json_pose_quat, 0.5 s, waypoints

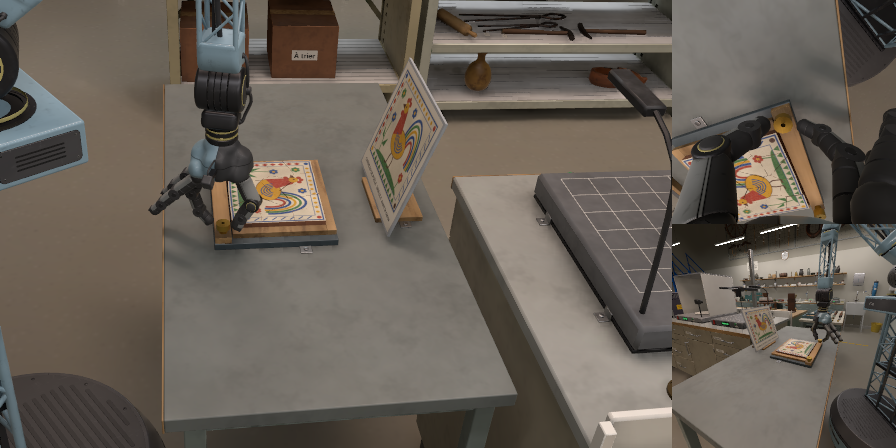R 413 -158 67, 0 0 -100, -59 81 0, 35, tips 0 -31 176, 30 125 157, 0 28 178, -30 125 157. Base. Camera -353 -1253 1013, 57 58 -58, 75 -66 7
{"arm": {"position": [0.413, -0.158, 0.067], "rotation": [0.001, -0.308, 0.951, 0.001], "gripper": 0.035, "thumb": [0.000, -0.031, 0.176], "index": [0.030, 0.125, 0.157], "middle": [0.000, 0.028, 0.178], "ring": [-0.030, 0.125, 0.157]}, "base": [0.000, 0.000, 0.000]}

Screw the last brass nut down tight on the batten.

{"arm": {"position": [0.413, -0.158, 0.063], "rotation": [0.000, -0.530, 0.848, 0.002], "gripper": 0.036, "middle": [0.000, 0.029, 0.178], "ring": [-0.030, 0.125, 0.156]}, "base": [0.000, 0.000, -0.001]}
